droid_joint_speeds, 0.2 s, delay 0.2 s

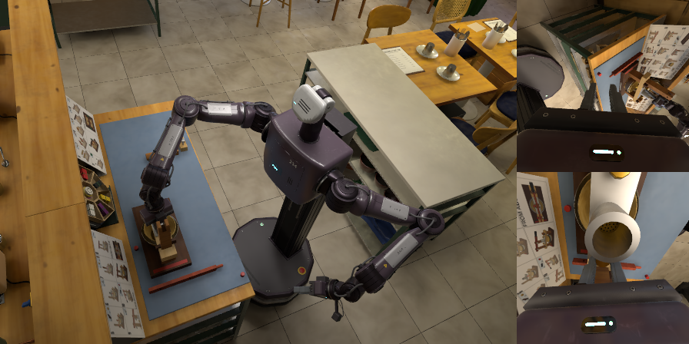R joints 102 31 -111 75 -69 21 49, 582 -156 201, 1 20 -98, -100 3 0, 25. L joints 90 127 -103 130 -49 28 -29, 311 349 210, 42 -58 -69, 64 -35 68, 23. Torso joints 740. Base. Camera 848 503 1490, -46 -41 -79, -77 62 13

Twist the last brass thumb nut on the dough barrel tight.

[-0.06, 0.13, 0.17, 0.30, -0.01, -0.45, 1.78, 0.86, 0.00, 0.01, 0.03, 0.01, -0.02, 0.02, 0.02, 0.79, -0.010, 0.000, 0.000, 0.00]
